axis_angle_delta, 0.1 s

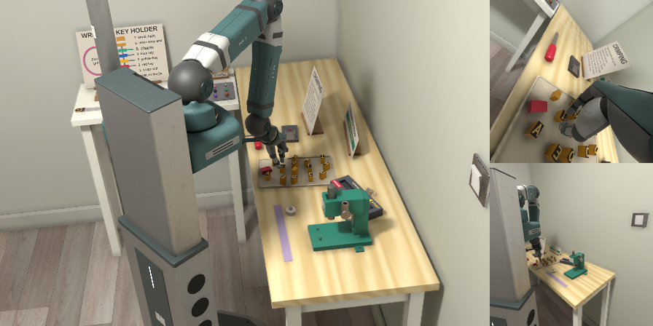R 426 76 51, 6 -18 -98, 90 44 -2, 9, tips 16 29 123, 16 61 124, 6 43 73. Base. Camera -763 -1200 1275, 52 64 -57, 74 -67 -7

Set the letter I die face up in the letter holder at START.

position: 0.0 -0.1 -0.5; rotation: -0.32 -0.76 0.56 2.5; gripper: 1.3; thumb: -0.1 -0.3 0.2; index: -0.1 0.7 0.2; middle: 0.0 0.0 0.2
base: 0.0 0.0 0.0
